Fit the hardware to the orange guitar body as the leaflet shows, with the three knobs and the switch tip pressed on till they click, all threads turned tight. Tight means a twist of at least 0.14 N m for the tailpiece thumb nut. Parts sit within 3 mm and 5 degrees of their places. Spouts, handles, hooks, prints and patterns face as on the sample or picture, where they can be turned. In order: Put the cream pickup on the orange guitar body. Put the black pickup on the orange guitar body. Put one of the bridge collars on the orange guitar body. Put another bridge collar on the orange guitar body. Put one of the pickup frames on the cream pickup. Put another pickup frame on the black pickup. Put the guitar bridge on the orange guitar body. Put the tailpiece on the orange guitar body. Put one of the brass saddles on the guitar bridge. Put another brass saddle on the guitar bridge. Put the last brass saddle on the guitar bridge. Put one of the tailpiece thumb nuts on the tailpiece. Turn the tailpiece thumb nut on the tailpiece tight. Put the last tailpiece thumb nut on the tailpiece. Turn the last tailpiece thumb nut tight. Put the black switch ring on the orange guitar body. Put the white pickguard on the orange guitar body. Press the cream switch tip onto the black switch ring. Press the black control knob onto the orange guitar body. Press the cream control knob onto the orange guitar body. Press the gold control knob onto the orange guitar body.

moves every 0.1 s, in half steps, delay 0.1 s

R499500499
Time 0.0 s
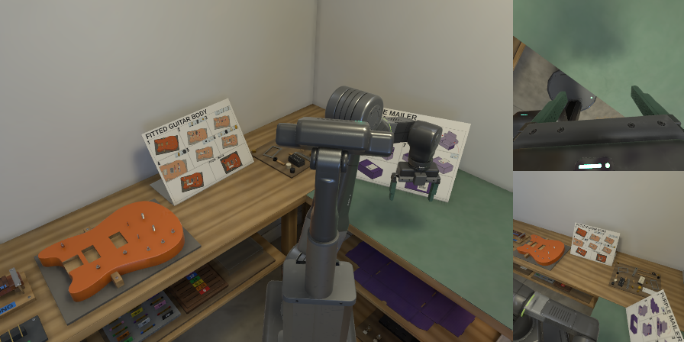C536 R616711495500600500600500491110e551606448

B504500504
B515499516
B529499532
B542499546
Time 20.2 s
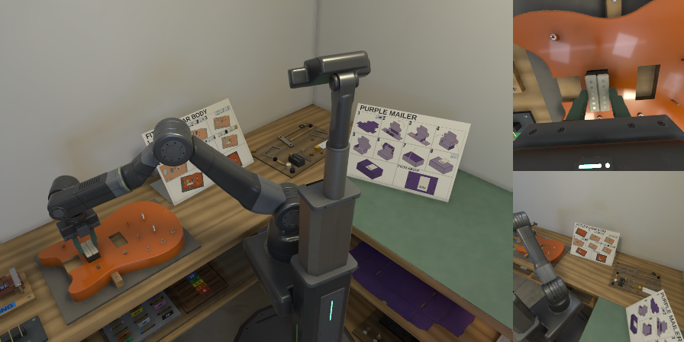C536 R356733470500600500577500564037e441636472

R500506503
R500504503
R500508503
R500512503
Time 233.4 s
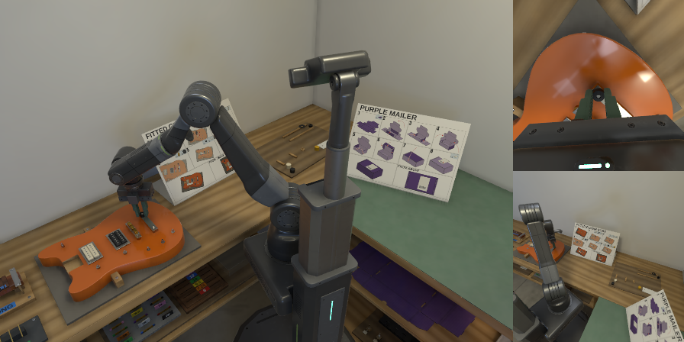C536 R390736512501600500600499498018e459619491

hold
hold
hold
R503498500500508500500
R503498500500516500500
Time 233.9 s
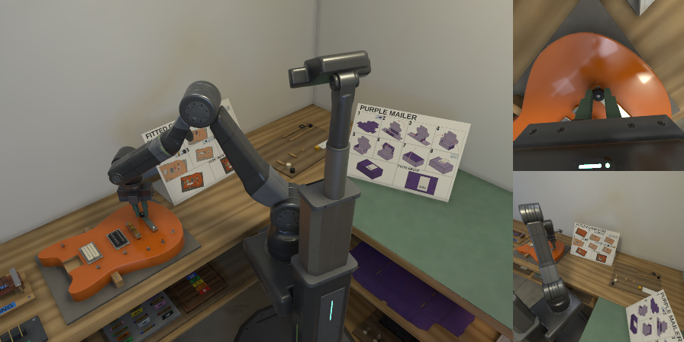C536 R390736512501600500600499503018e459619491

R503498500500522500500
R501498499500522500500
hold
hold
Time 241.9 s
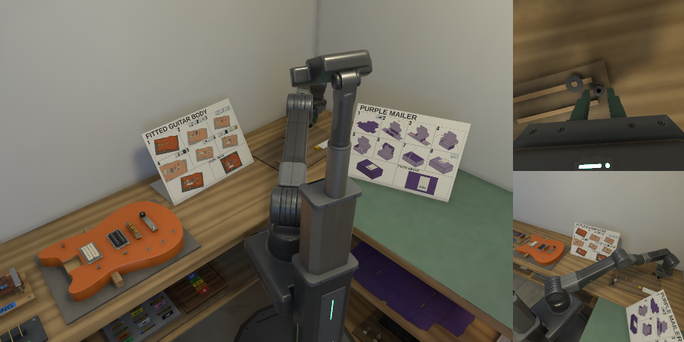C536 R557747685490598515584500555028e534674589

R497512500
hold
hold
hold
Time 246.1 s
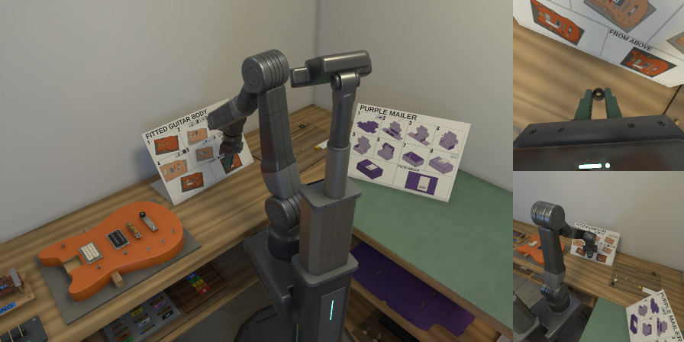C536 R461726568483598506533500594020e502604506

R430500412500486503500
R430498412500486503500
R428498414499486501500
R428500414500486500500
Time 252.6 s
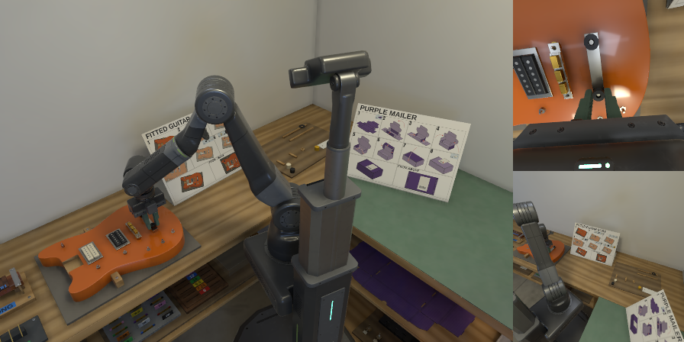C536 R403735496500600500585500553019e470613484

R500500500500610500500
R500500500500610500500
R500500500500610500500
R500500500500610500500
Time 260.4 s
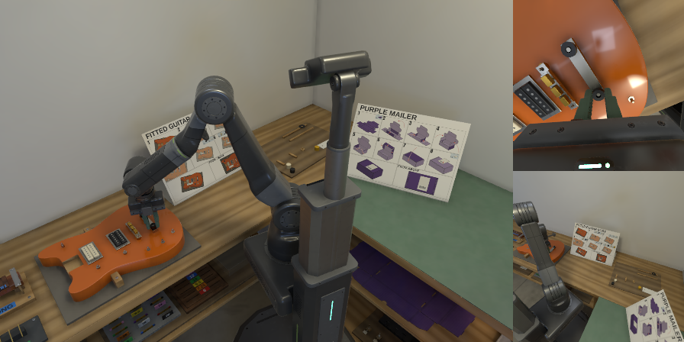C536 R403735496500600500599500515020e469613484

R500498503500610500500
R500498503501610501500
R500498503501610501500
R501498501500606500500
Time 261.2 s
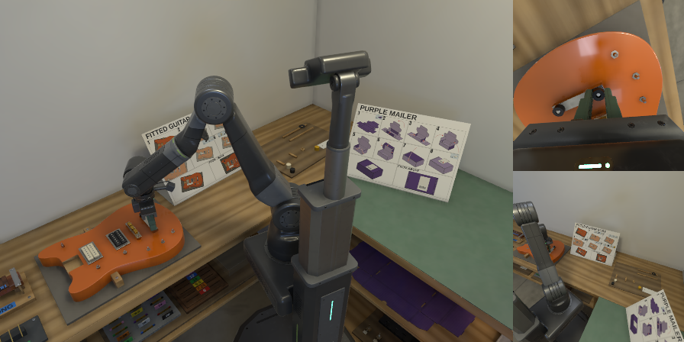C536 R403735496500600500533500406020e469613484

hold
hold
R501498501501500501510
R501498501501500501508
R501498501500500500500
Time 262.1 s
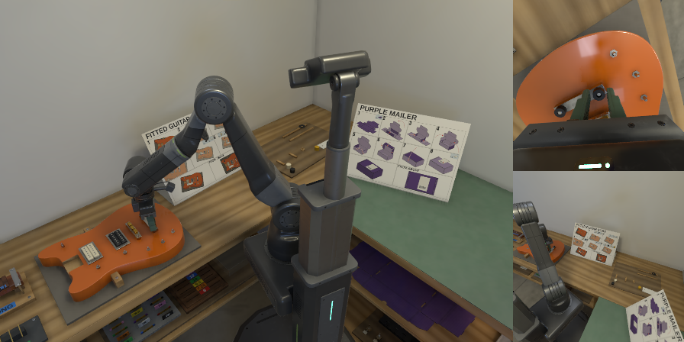C536 R402735496500600500531500405028e469613484

R503498500500410500500
R501498501500396500500
R501500501499390501500
R501500501499390501500
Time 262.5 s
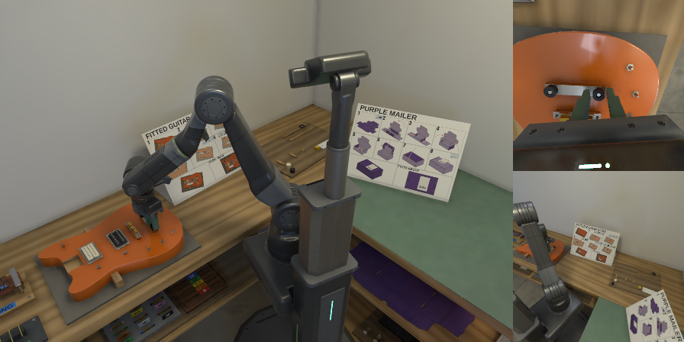C536 R403735496500600500581500441028e469613484

R503498500500390500500
R501498499500390500500
R500498500500390500500
R501500501500390500500
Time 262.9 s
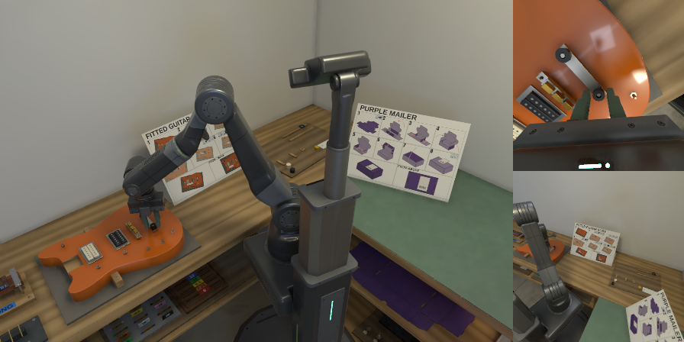C536 R403735496500600500598500521028e470613484

R503500500500390500500
R503500500500390500500
R501498501500390500500
R501498501500390500500
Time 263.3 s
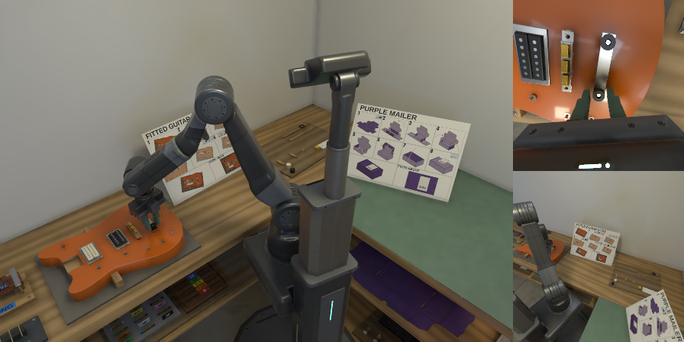C536 R403735496500600500550500586028e469613484

R503498500500390500500
R503500500500390500500
R501500501500390500500
R501498501500390500500
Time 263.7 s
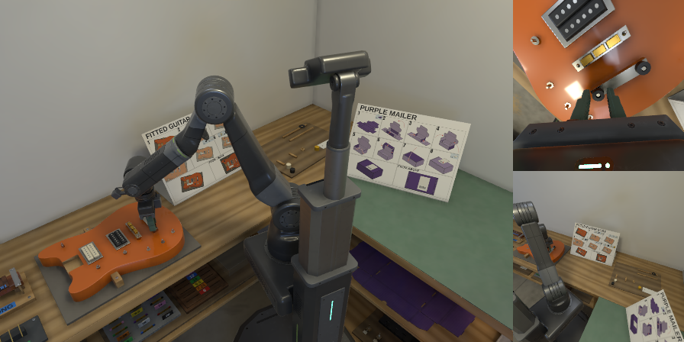C536 R403735496500600500470500595028e469613484

R501498501500390500500
R503498500500390500500
R503500500500390500500
R501500499500390500500
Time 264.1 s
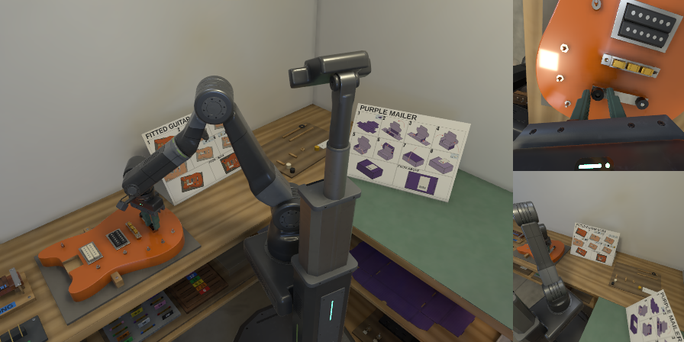C536 R403735496500600500409500542028e469613484

R500500500500390500500
R501498501499390501500
R501498501499390501500
R503498500500390500500
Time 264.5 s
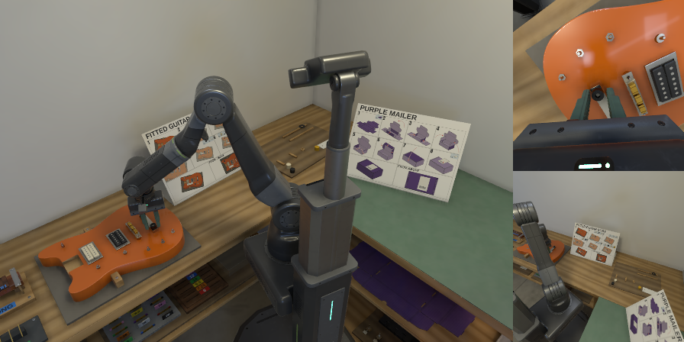C536 R402735496500600500408500461028e469613484

R503500500500390500500
R501500501500402500500
R501498501500422500500
R503498500500450500500
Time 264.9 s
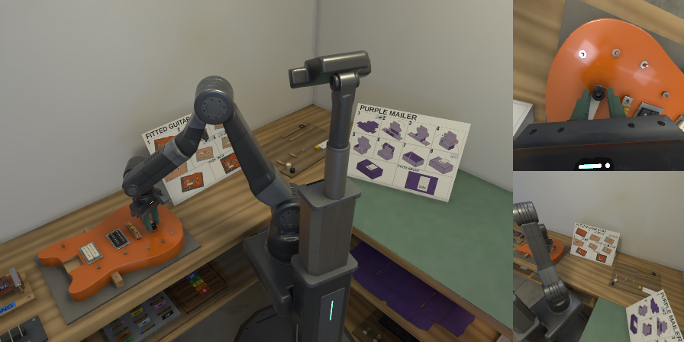C536 R403735496500600500464500407028e469613484

R503498500499478501500
hold
hold
R500500500500500500472
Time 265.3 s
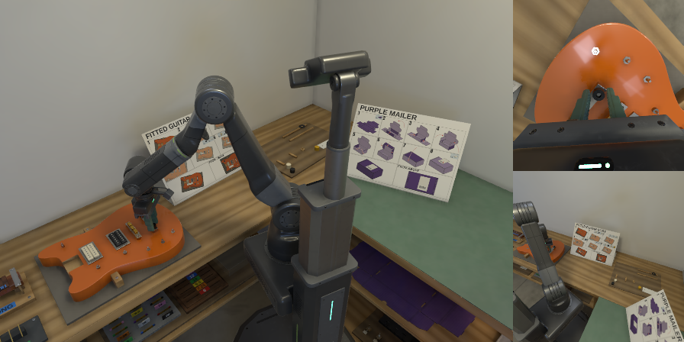C536 R403735496500600500487500401028e470613484

hold
hold
hold
hold
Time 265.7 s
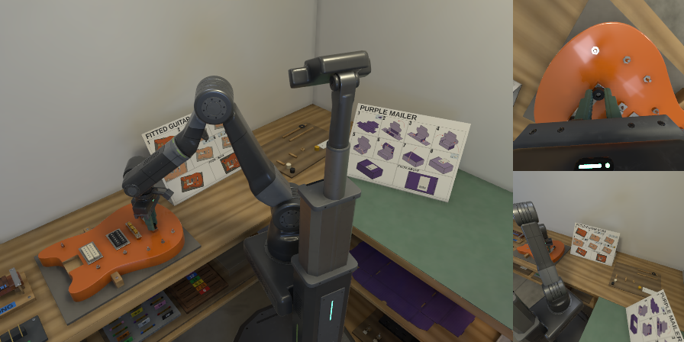C536 R402735496500600500487500401019e469613484

hold
R503498500500514500500
R503498500500538500500
R503498500500564500500
R503498500500590500500
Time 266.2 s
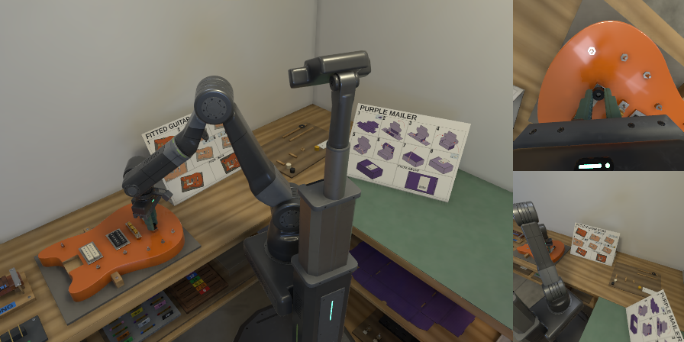C536 R402735496500600500474500404018e469613484

R503498500500606500500
R503498500500610500500
R503498500500610500500
R501498499500610500500
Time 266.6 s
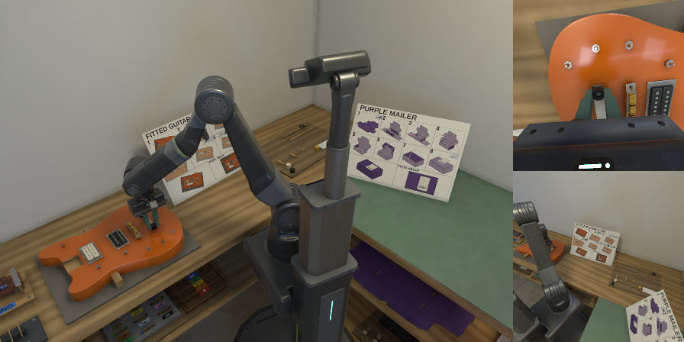C536 R403735496500600500415500447018e469613484

R501498499500610500500
R501498499500610500500
R500498500500610500500
R500498500500610500500
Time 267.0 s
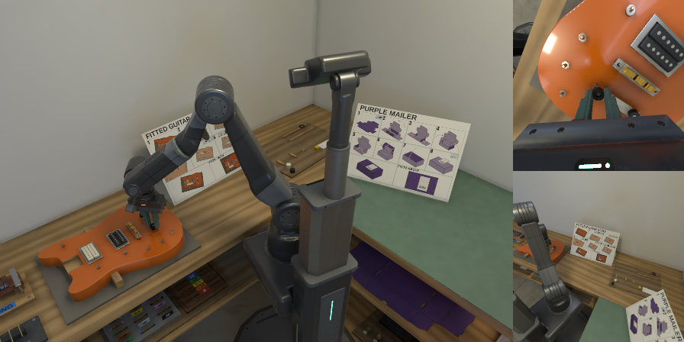C536 R403735496500600500404500527018e470613484

R499498499500610500500
R499498499500610500500
R499498499500610500500
R497498500500610500500
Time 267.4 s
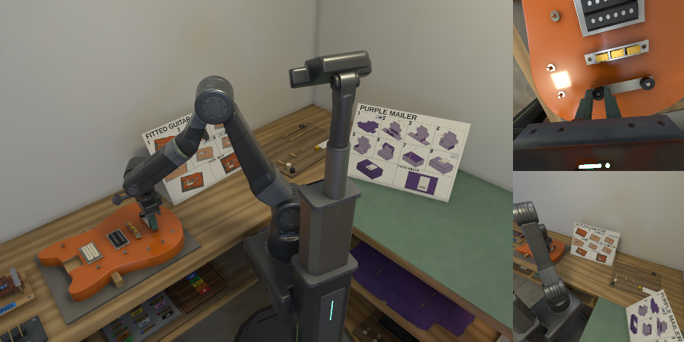C536 R403735496501600500456500590018e469613484

R499498501501610501500
R499498501500610503500
R499498501500610503500
R499498501501610501500
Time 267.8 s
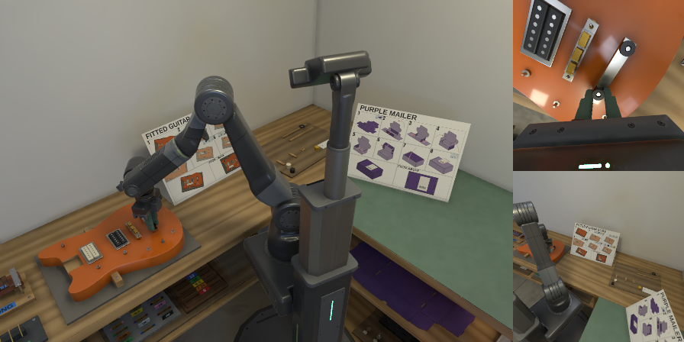C536 R403735496501600500536500593018e469613484

R497498503501610501500
R497498503501610501500
R499498504501610501500
R500498503501610501500
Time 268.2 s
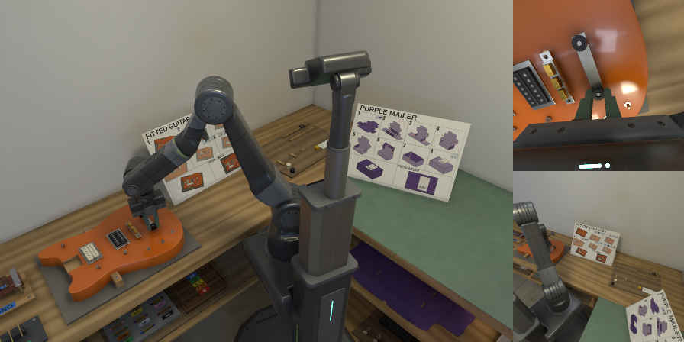C536 R403735495501600500593500536018e469613484

R500498503501610501500
R500498503501610501500
R501498504500610500500
R501498504500610500500
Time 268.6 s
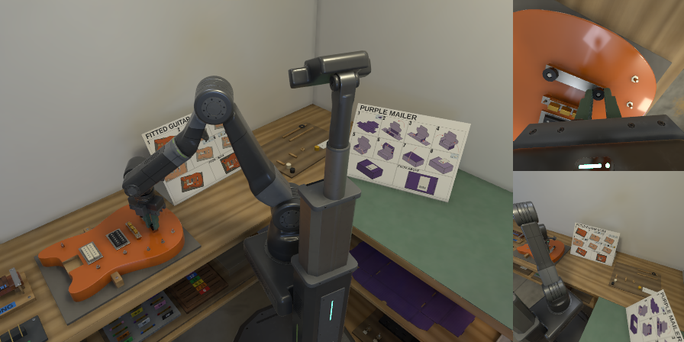C536 R403735495500600500589500455018e469613484

R501498504503600500500
R503498503501578499500
R503498503500550500500
R503498503500522500500
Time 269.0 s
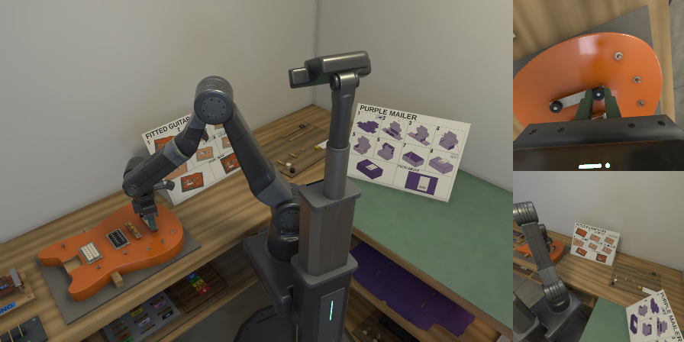C536 R402735496500600500537500407018e469613484

hold
hold
R503498503500498500510
hold
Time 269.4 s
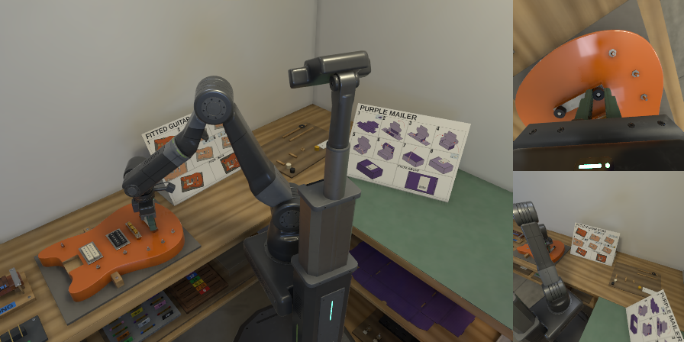C536 R402735496500600500527500404018e469613484

hold
hold
R501498499500496500500
R501500499500476500500
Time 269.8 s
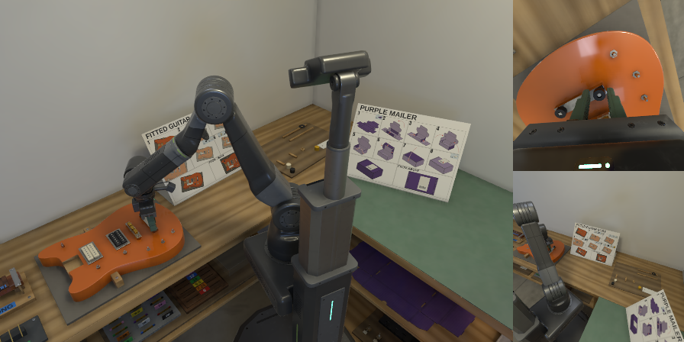C536 R403735496500600500528500404028e469613485

R501500501500450500500
R501500501500422500500
R501498501500400500500
R503498500500392500500
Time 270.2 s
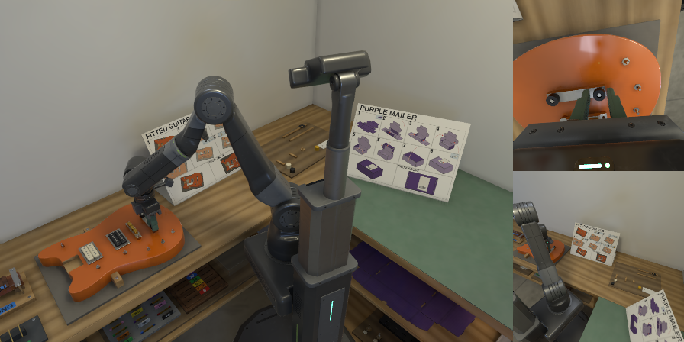C536 R403735496500600500567500426028e469613484

R503498500500390500500
R501498499500390500500
R500500500500390500500
R501500501500390500500
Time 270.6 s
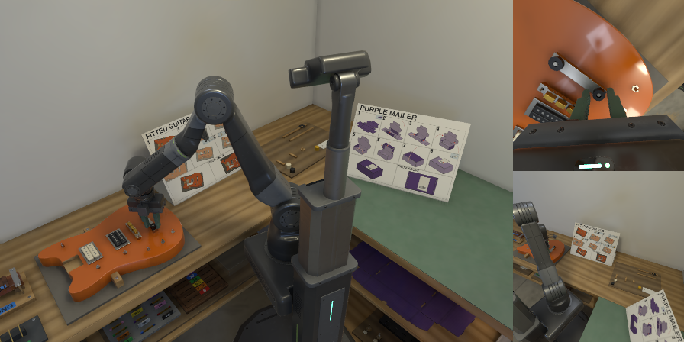C536 R403735496500600500600500500028e469613484

R501498501500390500500
R503498500500390500500
R503500500500390500500
R501500501499390499500
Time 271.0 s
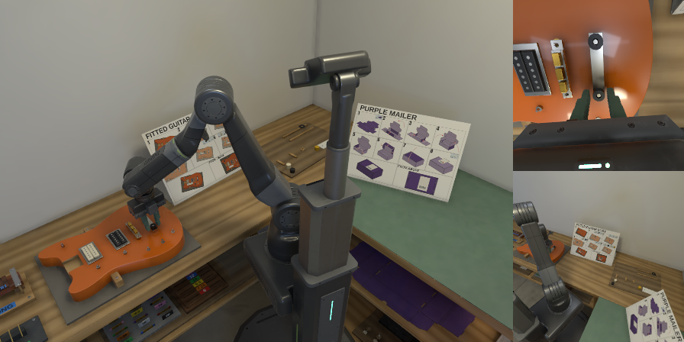C536 R402735496500600501574500567028e469613484

R501498501499390499500
R503498500500390500500
R503498500500390500500
R501498501500390500500
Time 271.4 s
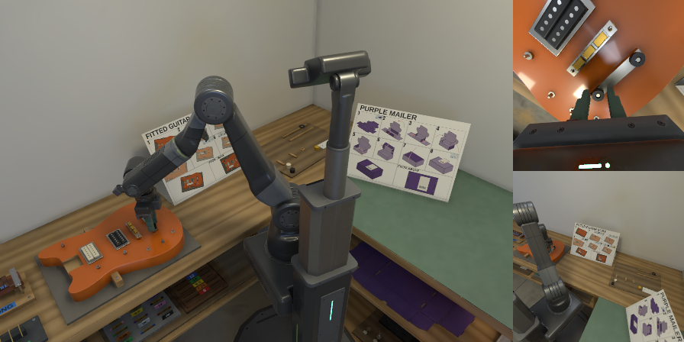C536 R403735496500600500490500600028e469613484

R501500501500390500500
R503500500500390500500
R501500499500390500500
R500498500500390500500
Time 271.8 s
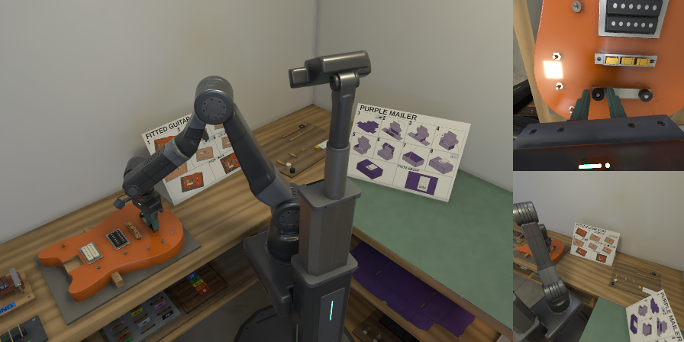C536 R403735496500600500420500560028e469613484

R501498501500390500500
R501498501500390500500
R503500500500390500500
R503500500499390499500
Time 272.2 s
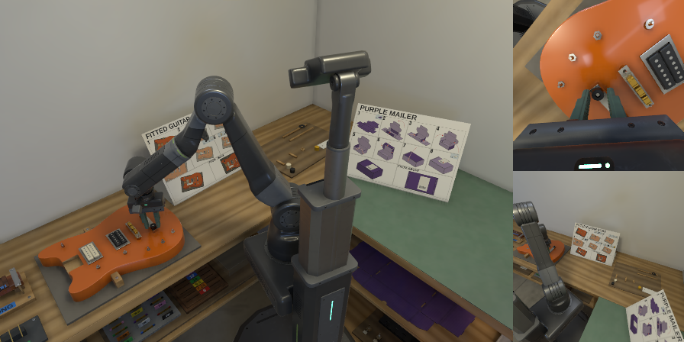C536 R402735496500600501402500481028e469613484

R503498500499390499500
R501498501499390501500
R501498501499394501500
R501500501500412500500
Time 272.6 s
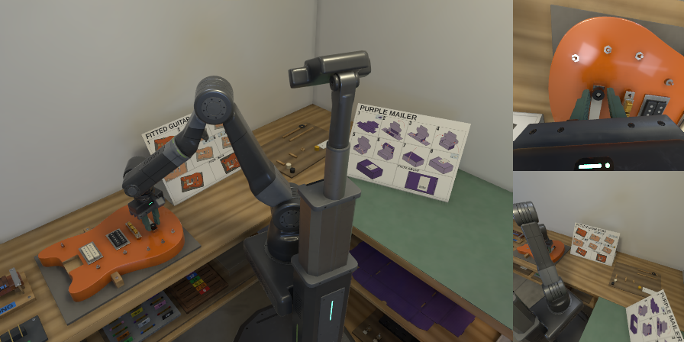C536 R403735496500600500448500414028e469613484

R500500500500434500500
R501498499500464500500
R503498500
hold
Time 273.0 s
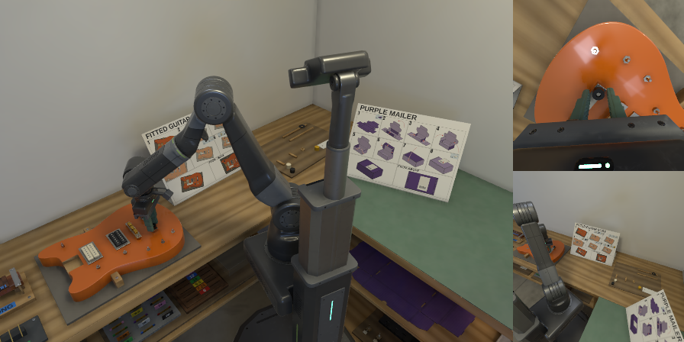C536 R402735496501600500486500401028e469613484

R501500501500500500472
hold
hold
hold
hold
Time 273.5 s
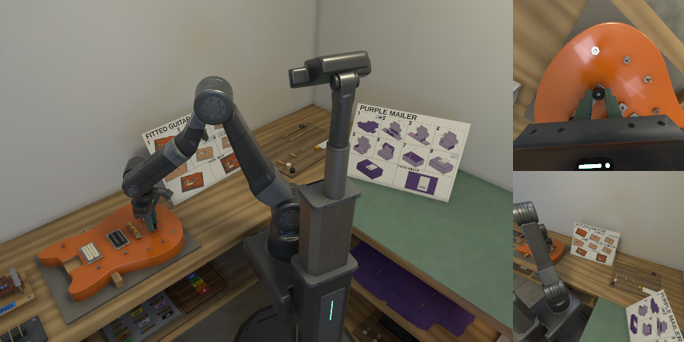C536 R402735496501600500487500401020e469613484

hold
R503498500499504501500
R503498500500526500500
R503498500500550500500
R503498500500578500500
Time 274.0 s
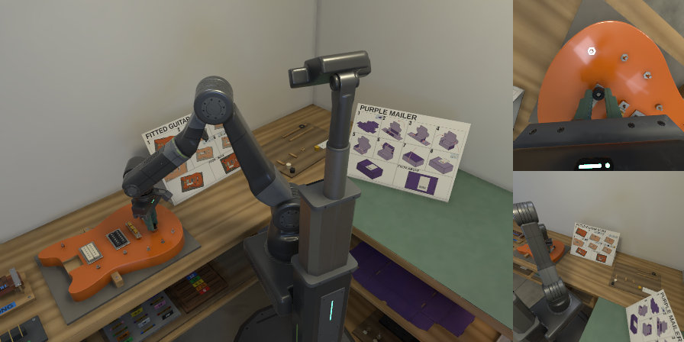C536 R402735496500600500473500404020e469613484

R503498500500600500500
R503498500500608500500
R503498500500610500500
R503498500500610500500
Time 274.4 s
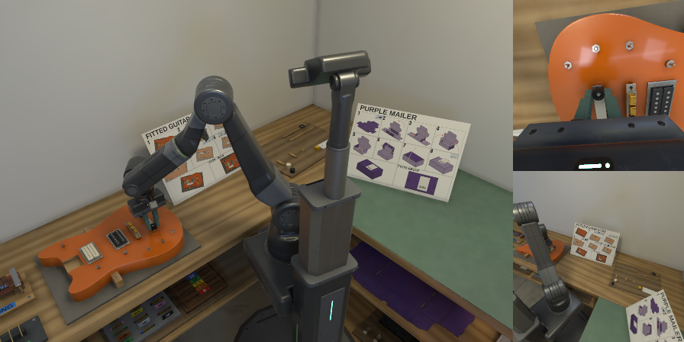C536 R403735496500600500415500447020e469613484

R501498499500610500500
R500498500500610500500
R500498500500610500500
R500498500501610499500
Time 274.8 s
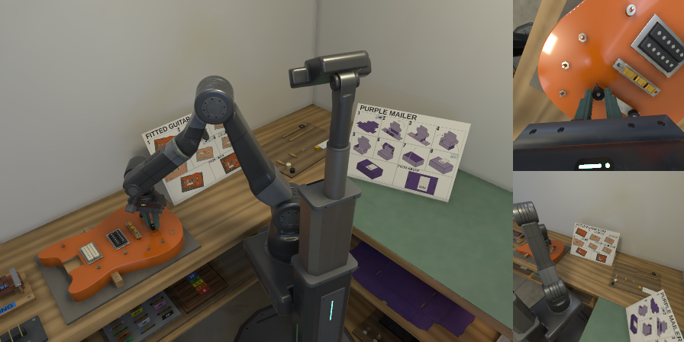C536 R403735496500600500404500527020e469613485

R500498500501610499500
R499498499500610500500
R499498499499610501500
R497498500500610503500
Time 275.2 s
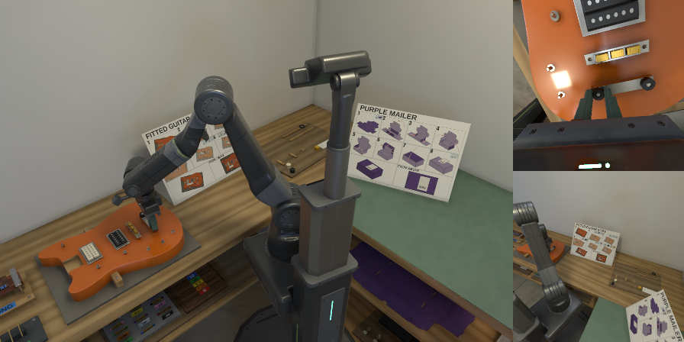C536 R403735496501600500456500590020e469613484

R499498501501610501500
R499498501501610501500
R499498501501610501500
R499498501501610501500
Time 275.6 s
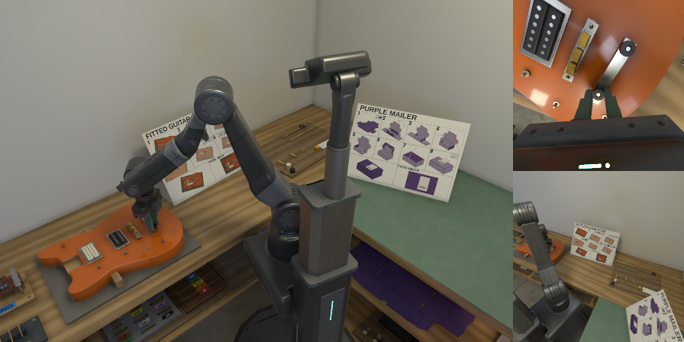C536 R403736496501600500536500593020e469613484

R499498501501610501500
R499498501501610501500
R500498503501610501500
R500498503501610501500
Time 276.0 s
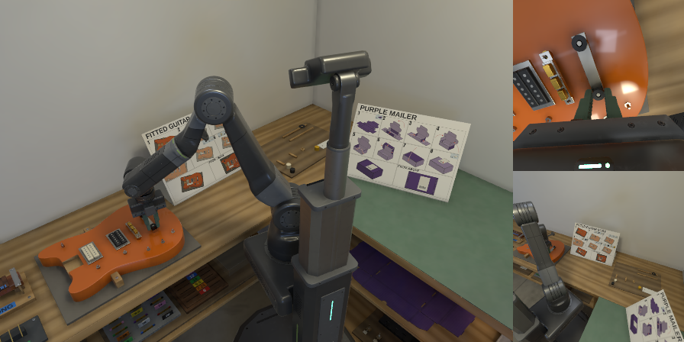C536 R403736495501600500593500536020e469613484

R500498503501610501500
R500498503500610500500
R500498503500610500500
R500498503500610500500
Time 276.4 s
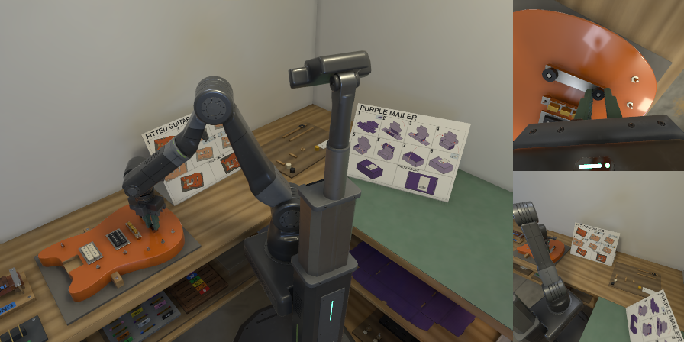C536 R403736495500600499589500455020e469613484

R501498504501606499500
R503498503501588499500
R503498503500566500500
R503498503501536501500
